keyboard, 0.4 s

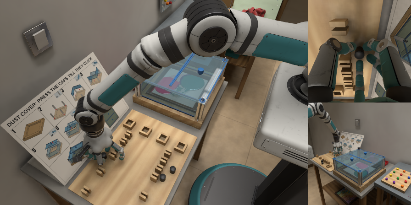R -193 756 433, 1 100 0, -13 0 99, 33, tips 0 -25 146, 23 -8 146, 14 19 147, -14 20 146, -68 -22 147. Base. Camera 777, 0 73 68, 100 0 0

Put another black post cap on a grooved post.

> d1 f4 w1
